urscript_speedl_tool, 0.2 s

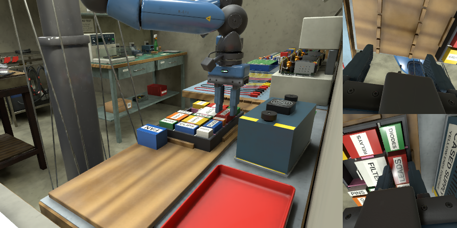R 144 212 617, -1 100 0, 82 0 -57, 30. L 190 150 835, 0 100 0, -57 0 -82, 94. Base. Camera 281, -1 34 94, 100 3 0

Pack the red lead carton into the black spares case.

speedl(in_tool([0.000, 0.000, 0.000, 0.00, 0.00, 0.00]), a=5) # right
rq_move(132) # right
speedl(in_tool([0.000, 0.000, 0.000, 0.00, 0.00, 0.00]), a=5) # left
rq_move(0) # left
set_base([0.000, 0.000, 0.00])
